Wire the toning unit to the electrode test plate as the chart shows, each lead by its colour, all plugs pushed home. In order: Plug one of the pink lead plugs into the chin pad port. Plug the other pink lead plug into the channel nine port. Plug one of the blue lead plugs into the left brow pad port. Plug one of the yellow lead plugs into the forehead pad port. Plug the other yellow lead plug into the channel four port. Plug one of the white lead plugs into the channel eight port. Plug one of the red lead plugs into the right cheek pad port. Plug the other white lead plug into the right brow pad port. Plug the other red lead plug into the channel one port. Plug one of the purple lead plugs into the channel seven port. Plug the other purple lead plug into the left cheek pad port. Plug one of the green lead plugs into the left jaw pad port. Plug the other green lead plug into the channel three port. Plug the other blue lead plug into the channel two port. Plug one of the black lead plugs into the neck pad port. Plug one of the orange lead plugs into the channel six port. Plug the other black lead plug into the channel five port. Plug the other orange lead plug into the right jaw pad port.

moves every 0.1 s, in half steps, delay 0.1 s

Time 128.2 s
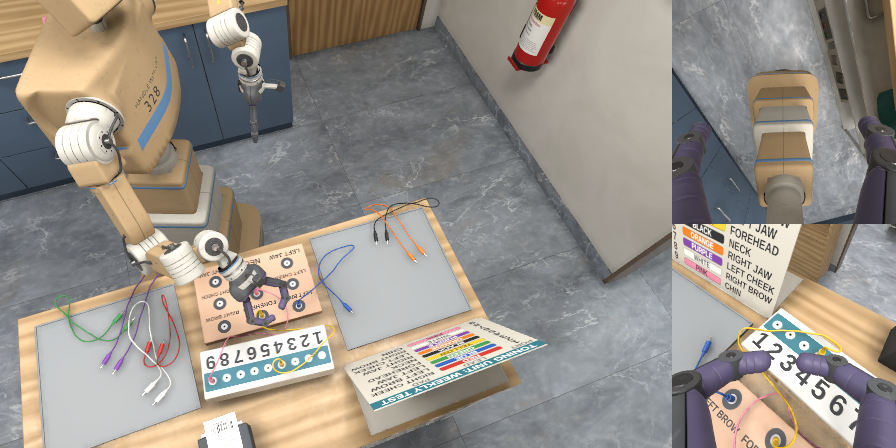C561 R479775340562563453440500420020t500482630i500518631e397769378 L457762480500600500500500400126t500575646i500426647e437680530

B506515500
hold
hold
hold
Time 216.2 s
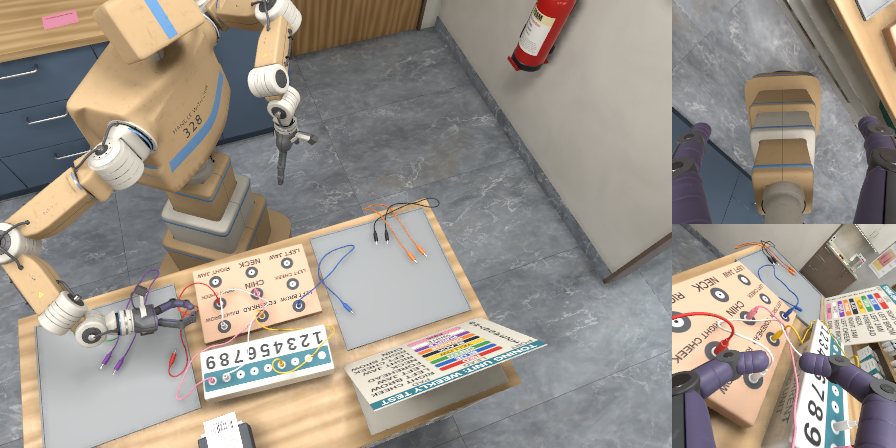C561 R422790346589533532546435440023t500480630i500520631e326745369 L478781455500600500473500404126t500575646i500426647e473700508

R449488539433450476500
R447494536433450476500
R447498526432448474500
R452502501433448473500
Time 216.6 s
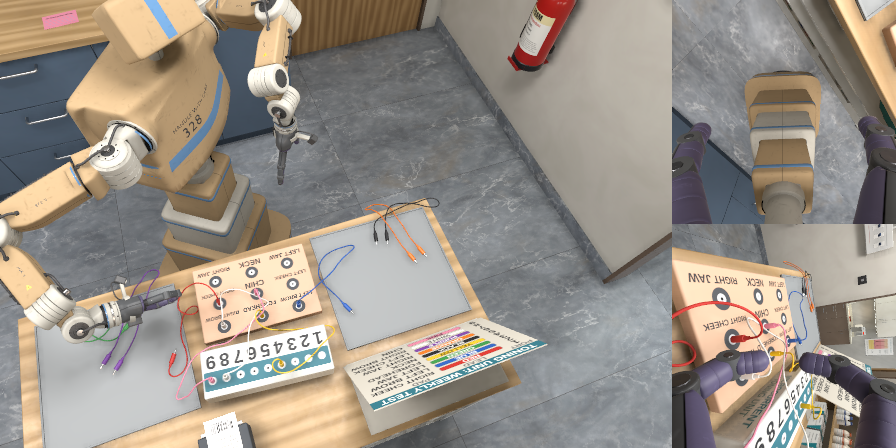C561 R412788355580539545545411498023t500480630i500520631e325731368 L478781455500600500473500404126t500575646i500426647e473700508

R460506474434446474500
R474506455435444476500
R489504447437446478500
R499504445437444478500
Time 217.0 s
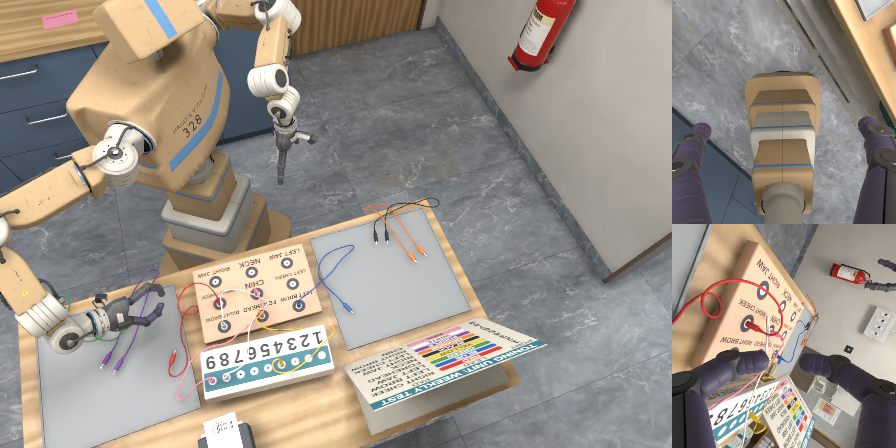C561 R403789350568550553517418555023t500480630i500520631e333717361 L478781455500600500473500404126t500575646i500426647e473700508

R502504446438440479500
R502504446440438483500
R503504445441436484500
R503506447446436488500
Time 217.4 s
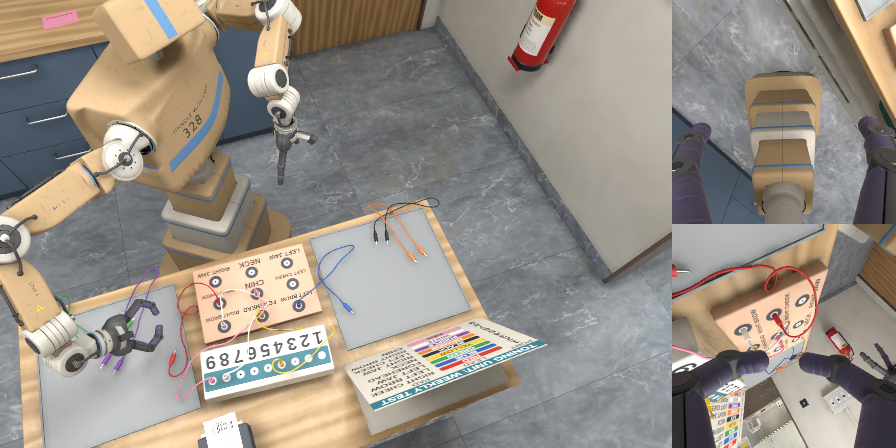C561 R403791338552566554473453584023t500480630i500520631e349708352 L478781455500600500473500404126t500575646i500426647e473700508

R501510448447430490500
R502518453451428492500
R501526456453426495500
R501536466458426499500
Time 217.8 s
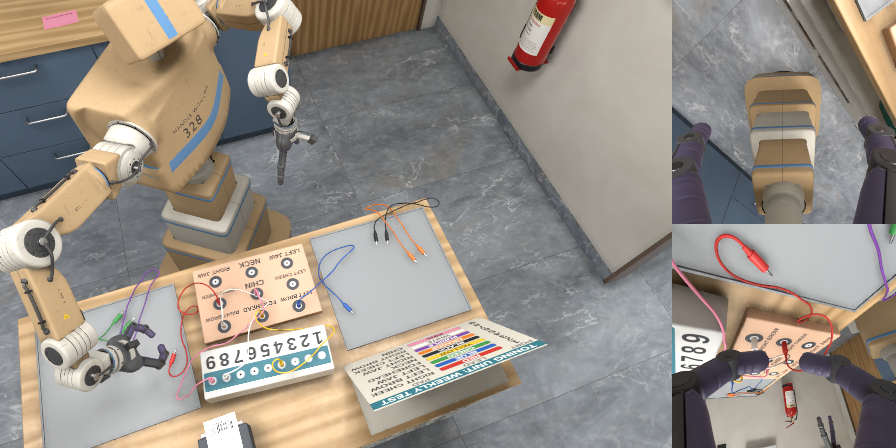C561 R403795326532582547429488569023t500480630i500520631e367702347 L478781455500600500473500404126t500575646i500426647e473699508

R502544477463426503500
R500548490473440504500
R497542499482460502500
R497526502491480501500
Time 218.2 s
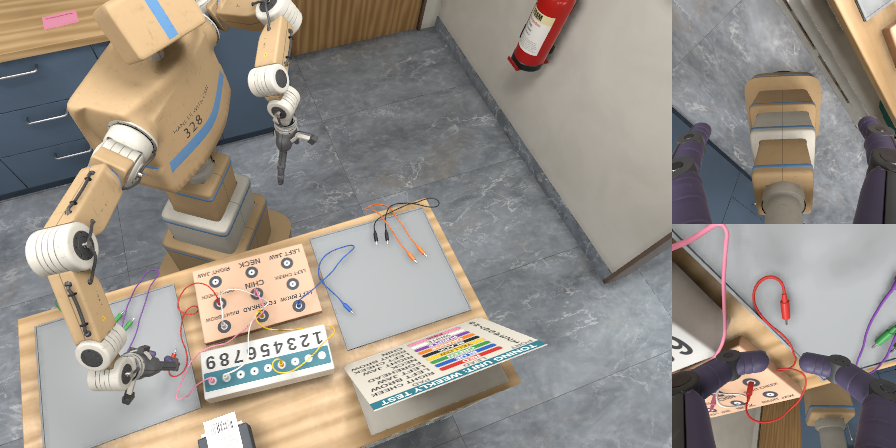C561 R403805319509593536403499525023t500480630i500520631e384702345 L478781455500600500473500404126t500575646i500426647e473699508

hold
hold
hold
R498516511497502499500
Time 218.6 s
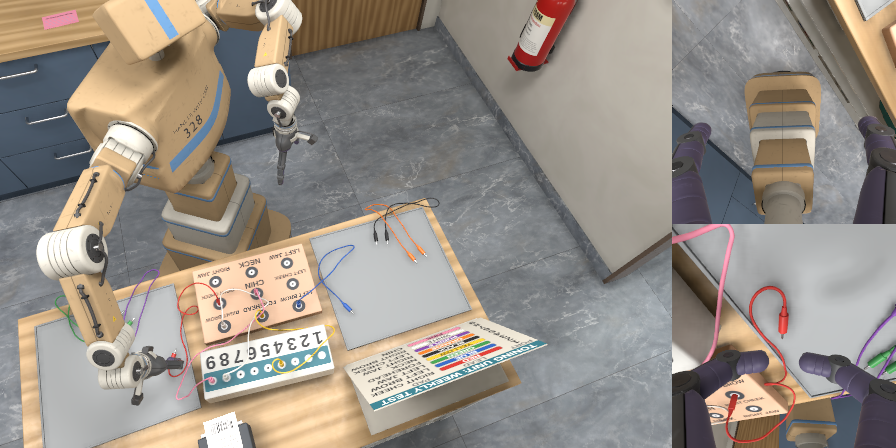C561 R403809319505594533401500516023t500480630i500520631e386703345 L478781455500600500473500404126t500575646i500426647e473699508

R499540520
R498552523499504498500
R499552520
R496546512497502499500
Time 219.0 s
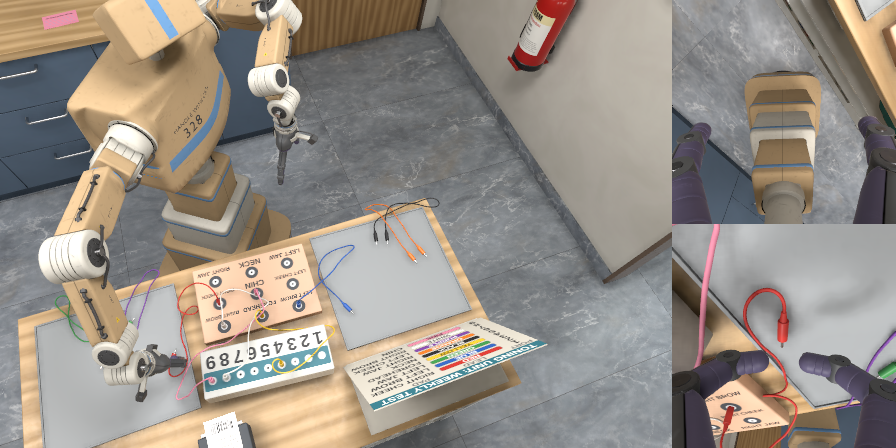C561 R403816322506595532402500518023t500480630i500520631e386707344 L478781455500600500473500404126t500575646i500426647e473699508

R494536506
R492526506
R492518506t500506500i500495500
R493508504
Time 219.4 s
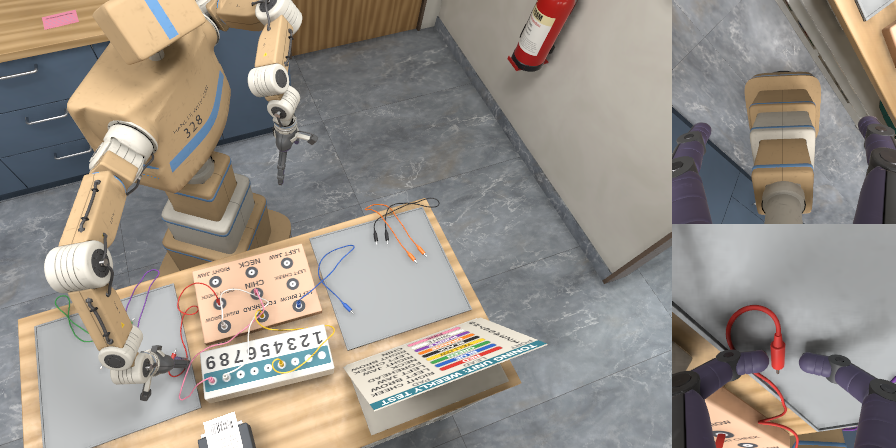C561 R403826323506595531402500519023t500480630i500520631e386713342 L478781455500600500473500404126t500575646i500426647e473699508

Ri500495500
R497500502t500502500i500496500
Ri500496501
Rt500502501i500496501
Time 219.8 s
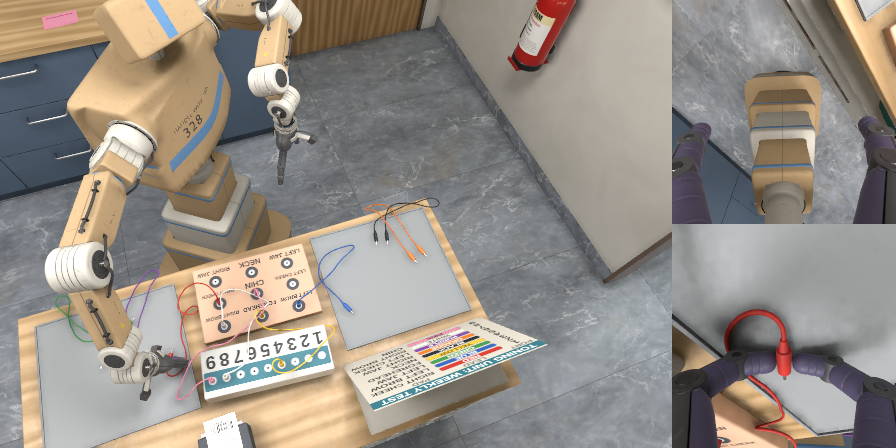C561 R402827323506595531402501519011t500486629i500514630e385714342 L478781455500600500473500404126t500575646i500426647e473699508

Rt500499500i500498499
Rt500505497i500490495
Rt500510493i500483489
Rt500512493i500482488
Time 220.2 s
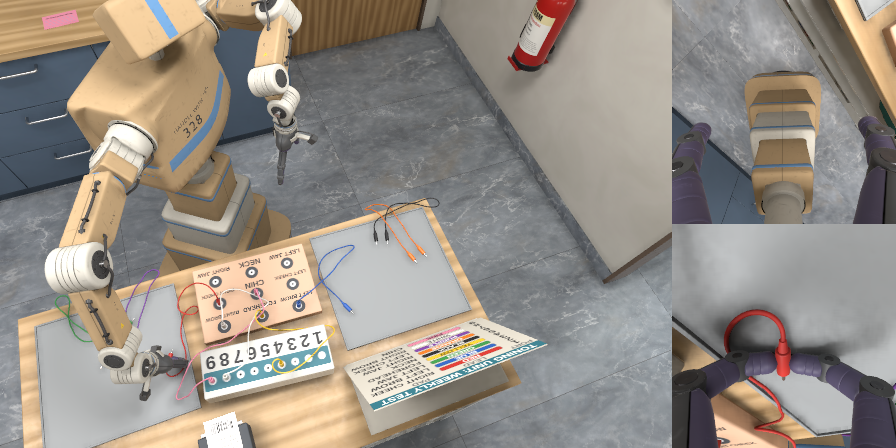C561 R402827323506595531402500519008t500487628i500511629e385714342 L478781455500600500473500404126t500575646i500426647e473700508

Rt500513493i500481488
Ri500481489
hold
Ri500481488
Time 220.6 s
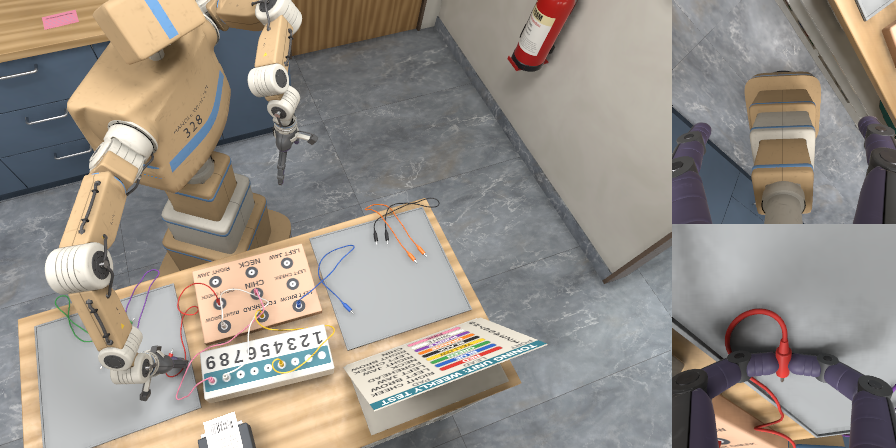C561 R402827323506595531402500519006t500488628i500510629e385714342 L478781455500600500473500404126t500575646i500426647e473699508

hold
R498494504
R498468504500506500500
R497438502500516500500t500510494i500482489
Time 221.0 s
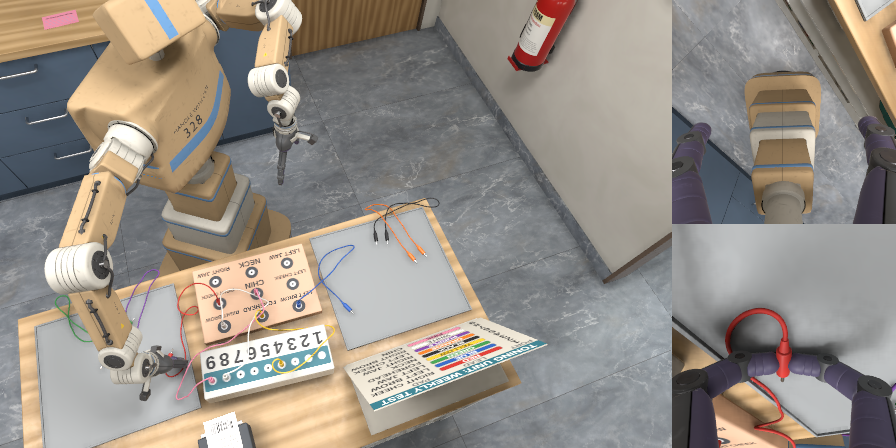C561 R402826323506595531402500519005t500489628i500511629e385714342 L478781455500600500473500404126t500575646i500426647e473699508

R498414504500542500500t500508495i500485491
R496400505501568502500t500510495i500483490
R494394506507582503500t500511494i500481488
R495392503510588500500t500512493i500480487
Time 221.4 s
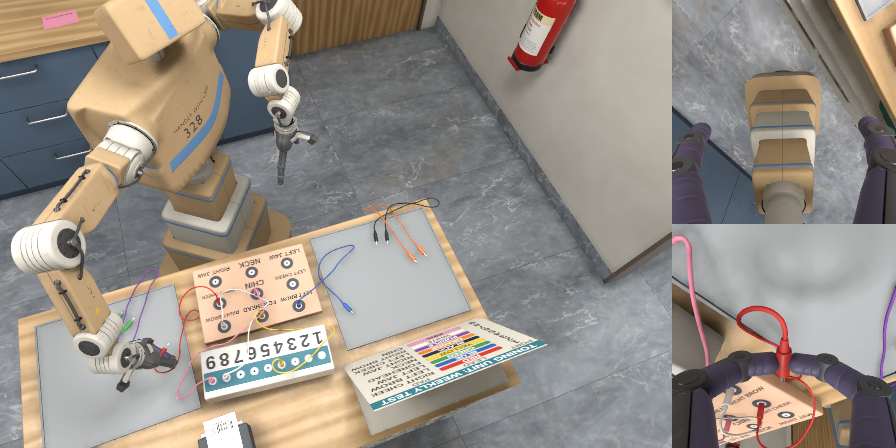C561 R402808323517595526416500554005t500489629i500510630e377700346 L478781455500600500473500404126t500575646i500426647e473699508

R500392500513590498500t500513492i500479486
R509396499518586498500
R532406490521586495500
R557426481523584494500
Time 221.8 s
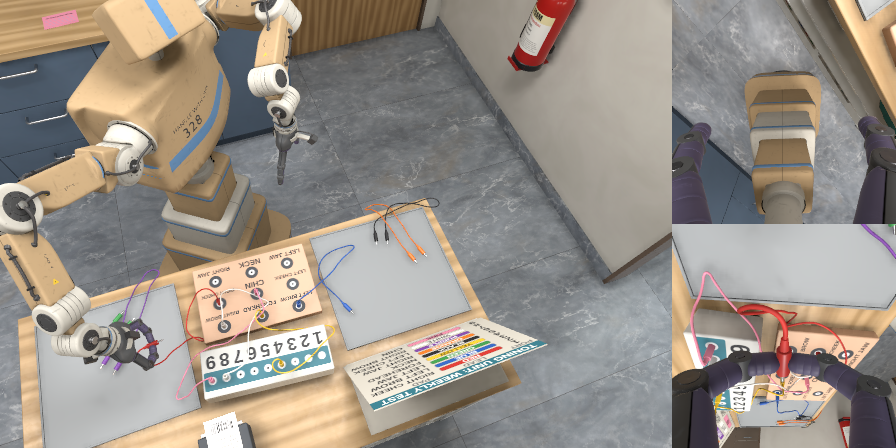C561 R404785322534592518468493594005t500489629i500510630e360688357 L478781455500600500473500404126t500575646i500426647e473700508

R577454472528582491500
R589478467531580489500
R593492463533582488500
R593496466534580486500
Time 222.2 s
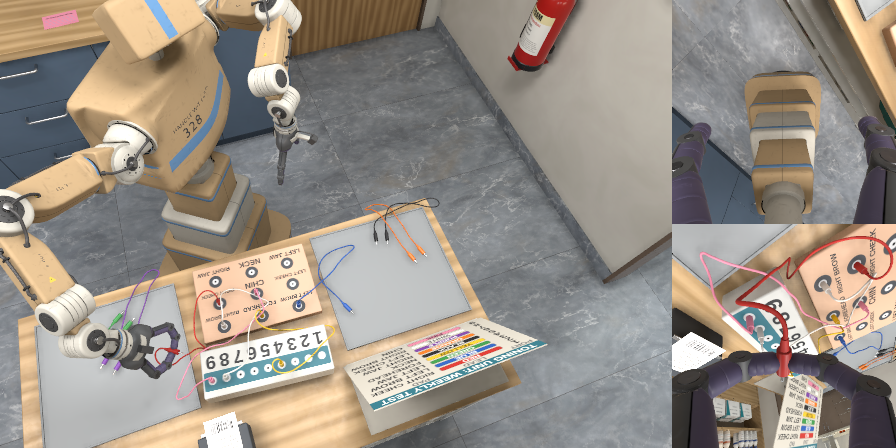C561 R422777315549586512527472592005t500489629i500510630e355693356 L478781455500600500473500404126t500575646i500426647e473700508

R596496467539578483500
R595498465541576482500
R593498466544572480500
R595498465546572476500
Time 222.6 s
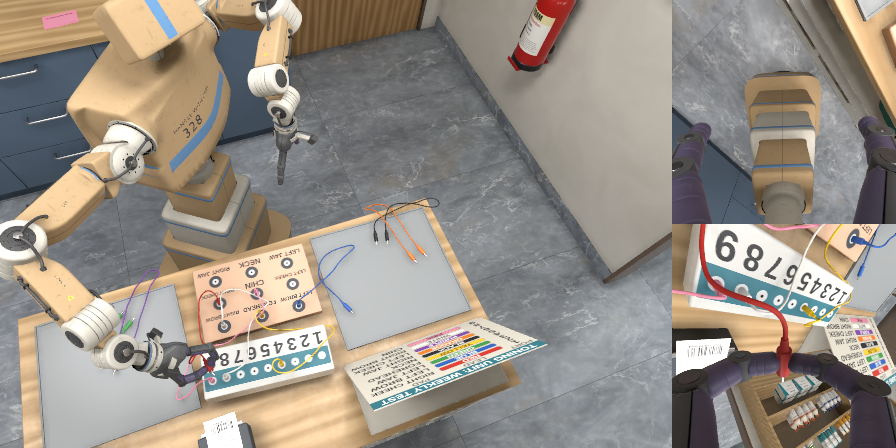C561 R443777306563577504565444551005t500489629i500510630e359707348 L478781455500600500473500404126t500575646i500426647e473699508

R597498465548572475500
R599498472551568475500
R598500487554564473500
R600502505557562471500
